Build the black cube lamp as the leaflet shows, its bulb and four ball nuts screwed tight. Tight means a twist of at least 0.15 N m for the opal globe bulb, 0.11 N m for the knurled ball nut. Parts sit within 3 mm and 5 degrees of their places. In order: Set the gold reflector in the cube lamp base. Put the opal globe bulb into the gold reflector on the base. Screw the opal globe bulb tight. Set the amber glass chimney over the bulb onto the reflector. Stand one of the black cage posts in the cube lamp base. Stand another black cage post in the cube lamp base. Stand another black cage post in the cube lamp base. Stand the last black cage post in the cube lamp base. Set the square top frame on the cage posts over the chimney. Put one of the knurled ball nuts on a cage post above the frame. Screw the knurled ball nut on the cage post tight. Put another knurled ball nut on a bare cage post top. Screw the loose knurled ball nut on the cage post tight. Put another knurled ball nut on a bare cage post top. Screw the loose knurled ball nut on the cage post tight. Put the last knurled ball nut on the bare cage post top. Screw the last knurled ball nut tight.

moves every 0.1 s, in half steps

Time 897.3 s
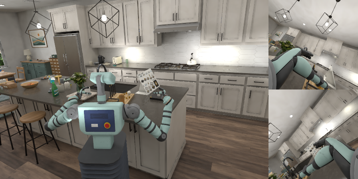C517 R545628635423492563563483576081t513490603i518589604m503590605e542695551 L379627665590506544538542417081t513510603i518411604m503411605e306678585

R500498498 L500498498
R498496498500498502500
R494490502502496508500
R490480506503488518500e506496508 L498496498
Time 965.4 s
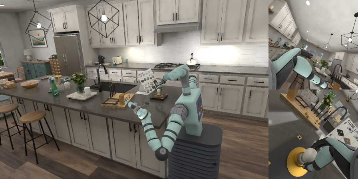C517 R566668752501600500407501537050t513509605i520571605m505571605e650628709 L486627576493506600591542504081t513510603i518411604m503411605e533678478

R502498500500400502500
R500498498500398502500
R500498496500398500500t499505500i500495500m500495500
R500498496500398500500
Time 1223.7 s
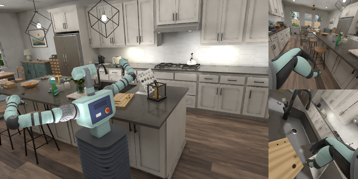C517 R460617767500600500500500600026t512520604i520559605m505558605e487602682 L256630600530564570592501460013t513479604i513442606m506463562e301620497

hold
hold
hold
hold
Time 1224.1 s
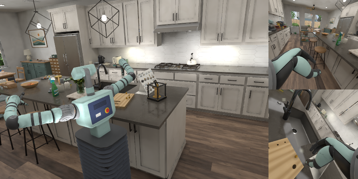C517 R459617768500600500499500600026t512520604i520559605m505558605e487602682 L255630600531564570592500460013t513479604i513442606m506463562e301621498

R504498498t500499500i500501500m500501500
R504512506
R503526516500498500500
R505542528500496500500
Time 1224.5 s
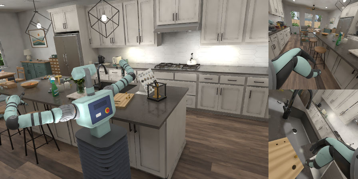C517 R460622771500600499498501600027t512520604i520559605m505559605e487602683 L256630600530564570592500460013t513479604i513442606m506463562e301621498

R504554536500494500500
R508566542502494500500
R510574546502492500500
R510578548500492500500
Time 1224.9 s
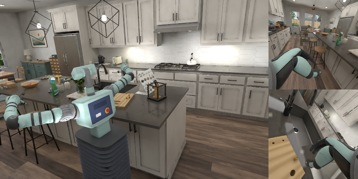C517 R461637781500600499493501600028t512519604i520560605m505559605e483603686 L256630600530564570592500460013t513479604i513442606m506463562e301621498

R508580548502494500500
R508582544502494500500
R508584536502492500500 L500498498
R507586524502492500500
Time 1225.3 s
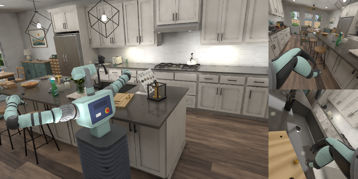C517 R463656790500600499487501599028t512519604i520560605m505559605e474605694 L256630600530564570592500460013t513479604i513442606m506463562e301621498

R504584510502494500500
R502576502502496500500
R502564498502496500500
R502546496
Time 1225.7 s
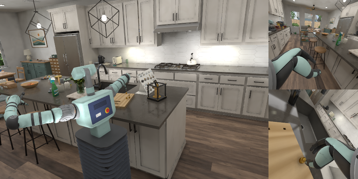C517 R463673791500600499484501599028t512519604i520560605m505559605e470609698 L256630600530564570592500460013t513479604i513442606m506463562e301621498

R502530498
R500514498
hold
hold
R500496496
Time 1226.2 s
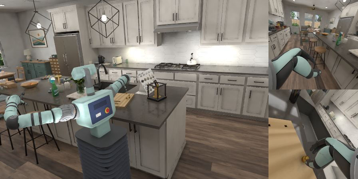C517 R463676791500600500484500599028t512519604i520560605m505559605e469610699 L256630600530564570592500460013t513479604i513442606m506463562e301621498

hold
hold
R502512496
R504528494
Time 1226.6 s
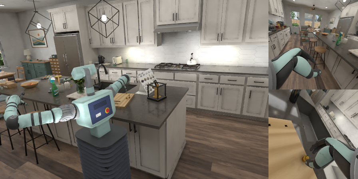C517 R463677791500600500484500599028t512519604i520560605m505559605e469611699 L256630600530564570592500460013t513479604i513442606m506463562e301621498

R502530494
R502526496
R500514496
hold
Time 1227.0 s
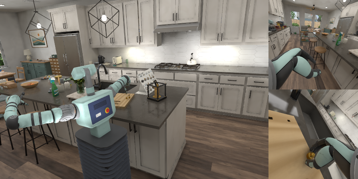C517 R463684790500600500484500599028t512519604i520560605m505559605e468613700 L256630600530564570592500460013t513479604i513442606m506463562e301621498

hold
Rt500502500i500498500m500497499
R502496498t500504500i500496500m500495499
Ri500496500m500495500
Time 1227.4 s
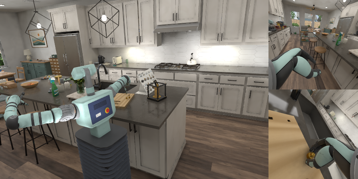C517 R464683790500600500484500599022t512522604i520557605m505556605e468613700 L256630600530564570592500460013t513479604i513442606m506463562e301621498

Rt500503500i500496500m500496500
Rt500503500i500496500m500497500
Rt500503500
Rt500501500i500499500m500501500
Rt501502500i499499500m500499500
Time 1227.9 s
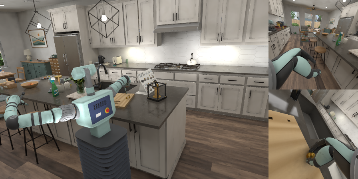C517 R464683790500600500484500599016t512525604i520553605m505553605e468613700 L256630600530564570592500460013t513479604i513442606m506463562e301621498

Rt501504499i499499499m500497499
Rt501503499m500498499
Rt500504499i500498499m500497499
Rt500505499i500497500m500497499
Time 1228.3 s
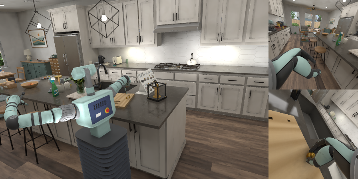C517 R464684790500600500484500599015t513525604i520553604m505553605e468613700 L256630600530564570592500460013t513479604i513442606m506463562e301621498

Rt500506499m500496499
hold
Rt500506498i499497499
R500494498t500507498i499496499m500496499
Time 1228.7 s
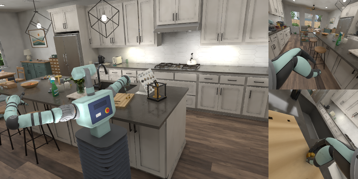C517 R464683790500600500484500599014t513526604i520552605m505552605e468613700 L256630600530564570592500460013t513479604i513442606m506463562e301621498

R500482498m500495499
R500468496
R498456494t500508498
R492446490
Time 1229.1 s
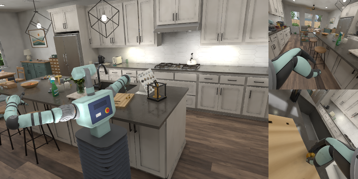C517 R463678790500600500484500599013t513526604i520551605m506552606e470610698 L256630600530564570592500460013t513479604i513442606m506463562e301621498

R473440477
R454436464
R442432455
R438428451500502500500
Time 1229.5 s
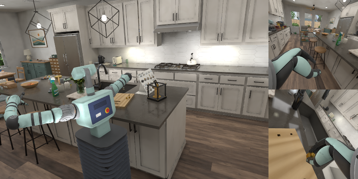C517 R454665784500600500484500599013t513526604i520551605m506552606e478604692 L256630600530564570592500460013t513479604i513442606m506463562e301621498

R438426449
R436428449t500507498i500497499
R436430449
R436430451498500502500t500506498
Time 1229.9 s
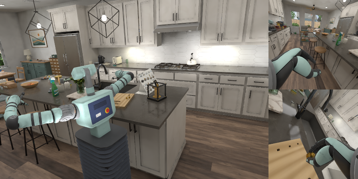C517 R441650773500600501485499599013t513526604i520551605m506552606e483602686 L256630600530564570592500460013t513479604i513442606m506463562e301621498

R436428451
R438432451498500500500
R446440456t500508498
R454448464t500510497i499497499m499495497
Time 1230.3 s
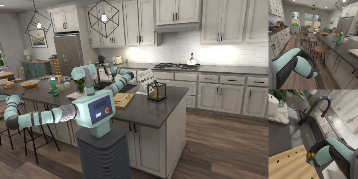C517 R428636764500600501486499599013t513526604i520551605m506551605e483601686 L256630600530564570592500460013t513479604i513442606m506463562e301621498

R465460472
R477472479i499496499
R489484487m500495498
hold
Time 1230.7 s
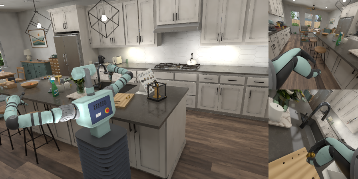C517 R422630759500600500486500599013t512526604i520551605m505551605e481600688 L256630600530564570592500460013t513479604i513442606m506463562e301621498

hold
hold
B499500500
B494499501
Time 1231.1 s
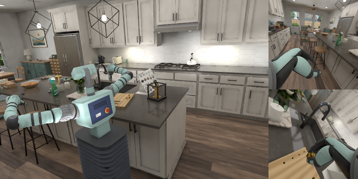C517 R422630759500600500486500599013t512526604i520551605m505551605e481600688 L256630600530564570592500460013t513479604i513442606m506463562e301621498

B488499502
B482498502
B475497503
B469497504
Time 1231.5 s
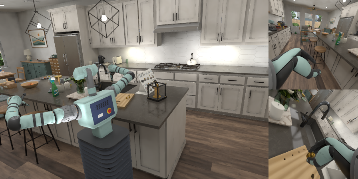C517 R427630756500600500485500599013t512526604i520551605m505551605e487600684 L262630595530564570592500461013t513479604i513442606m506463562e309620493

B463497505
B458496506
B453495506
B448494507
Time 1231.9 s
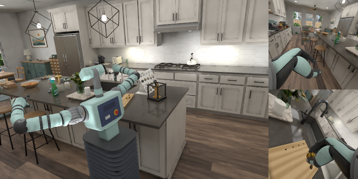C517 R440630746500600500483500599013t512526604i520551605m505551605e501600676 L277630583529564571593500462013t513479604i513442606m506463562e326620482

B443494507
B439494508
B436493508
B434493509
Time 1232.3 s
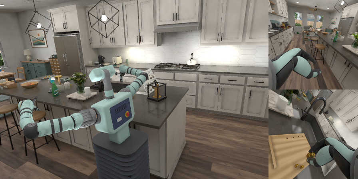C517 R459630734500600500481500598013t512526604i520551605m505551605e521600665 L300630566527564572593500464013t513479604i513442606m506463562e351620466

B432493509
R500498500500502500500 B430492509
B428492510
B428492510
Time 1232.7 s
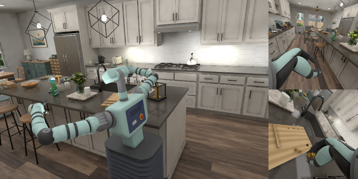C517 R481630720500600500479500598013t512526604i520551605m505551605e545600652 L327630548525564572594500467013t513479604i513442606m506463562e380621449

B428492509
R502496498 B428493509
B430493509
B432493509
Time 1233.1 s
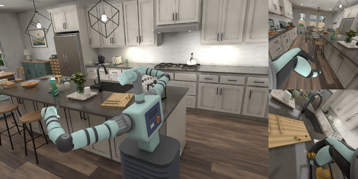C517 R504630705500600500476500597013t512526604i520551605m505551605e570600640 L356630529523564573595500470013t513479604i513442606m506463562e411621432

B434493509
B437493509
B440493508
B444494507
